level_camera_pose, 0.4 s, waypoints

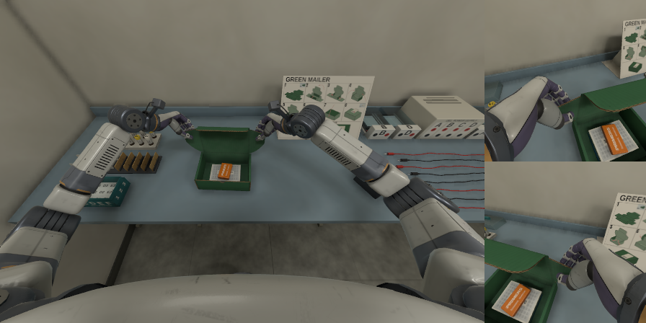R 63 454 487, -57 82 3, 4 0 100, 19, tips 15 30 124, 21 64 125, 4 64 125, -12 65 121, -28 64 109. L -201 454 496, 57 82 0, -1 0 -100, 18, tips 15 -29 124, 21 -60 125, 4 -64 125, -13 -65 121, -27 -66 109. Base. Head 0 52. Camera 636, 0 79 62, 100 0 0
R516613372443582503504500600019t500500500i500500500m500500500r500500500l500500500 L450613374557582500499500400018t500500500i500500500m500500500r500500500l500500500 B500500500 E500500

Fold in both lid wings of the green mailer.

R516613372443582503504500600007t500506500i500494500m500492500r500494500l500492500 L450613374557582500499501400006t500494500i500507500m500507500r500506500l500508500 E499500
